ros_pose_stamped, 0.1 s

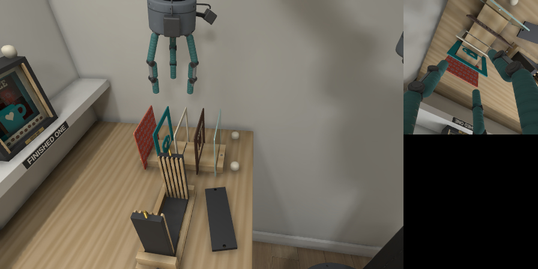R 568 -365 266, 12 -6 -99, -87 47 -13, 83. Base. Camera 510 190 547, -1 -77 -64, -100 6 -5
pose: {position: {x: 0.5678, y: -0.3648, z: 0.2664}, orientation: {x: -0.511, y: 0.857, z: -0.056, w: 0.036}}
gripper: {position: 0.0828}
base: {forward: 0.0000, left: 0.0000, turn_left: 0.000}

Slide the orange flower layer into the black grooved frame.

pose: {position: {x: 0.6147, y: -0.3710, z: 0.2482}, orientation: {x: -0.579, y: 0.810, z: -0.070, w: 0.053}}
gripper: {position: 0.0788}
base: {forward: 0.0001, left: 0.0002, turn_left: 0.000}
